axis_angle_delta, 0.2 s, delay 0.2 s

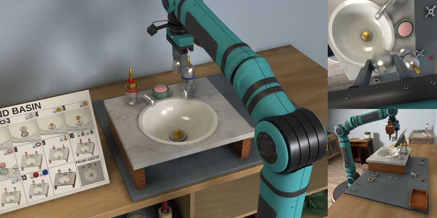R 598 89 285, 0 -1 -100, 99 11 0, 47. Camera -496 402 924, 79 -18 -58, -25 -97 -3

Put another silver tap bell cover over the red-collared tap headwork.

position: 4.8 10.0 2.7; rotation: 0.96 -0.26 -0.09 0.4; gripper: 4.2
